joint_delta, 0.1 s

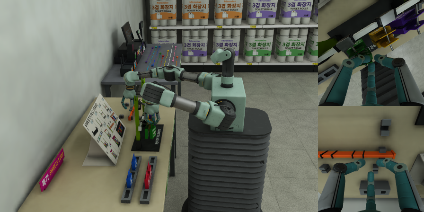R joints 94 29 -107 40 130 -91 -26, 682 -347 74, 11 0 -99, 45 89 5, 32, tips 0 -24 147, 20 12 147, -21 12 146. L joints 116 15 -114 105 -84 65 -24, 447 -23 152, 0 -23 -97, 8 -97 23, 11, tips 0 18 147, 9 -5 146, -11 -5 147. Torso joints 263. Base. Camera 118 1583 1052, 16 -89 -44, -99 -16 -3

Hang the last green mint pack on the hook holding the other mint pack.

R500501500502500501501501t500500500i500500500m500500500 L538475494519475512498502t500499500i503498501m498498500 B500500500
